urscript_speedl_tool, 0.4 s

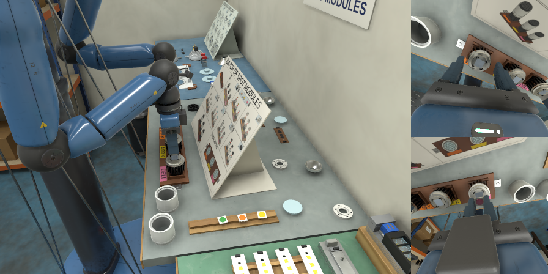R -114 498 700, 0 100 0, 14 0 -99, 21. L -145 519 929, 0 100 0, 42 0 -91, 69. Base. Camera 605, -2 56 83, 100 4 0

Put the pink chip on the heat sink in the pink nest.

speedl(in_tool([0.000, -0.001, 0.006, 0.00, 0.00, 0.00]), a=5) # right
rq_move(207) # right
speedl(in_tool([0.000, 0.000, 0.000, 0.00, 0.00, 0.00]), a=5) # left
rq_move(67) # left
set_base([0.000, 0.000, 0.000])
